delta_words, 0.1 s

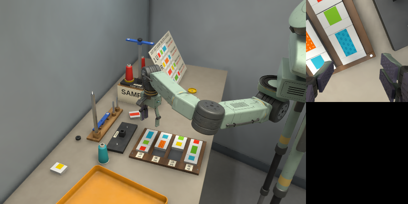R 9 774 1056, 1 100 0, -73 1 68, 72. Base. Camera 859, 1 54 84, 100 -3 0

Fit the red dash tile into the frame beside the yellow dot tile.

R left 24 up 1 away 43 cw 10 B500500500
